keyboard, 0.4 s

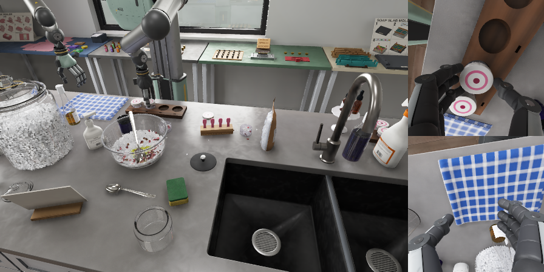R -707 541 1183, 0 100 0, 97 0 -26, 78, tips 0 -50 145, 23 46 147, 0 46 147, -23 47 147. L -310 633 1123, 2 100 0, 13 0 -99, 59, tips 0 40 144, 23 -30 147, 0 -38 146, -23 -26 147. Base. Camera 1597, -2 62 79, 100 3 0

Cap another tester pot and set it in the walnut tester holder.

L> a10 r61 s12 q1 z26 thumb 0 12 1 index 0 -16 0 middle 0 -11 0 ring 0 -20 0
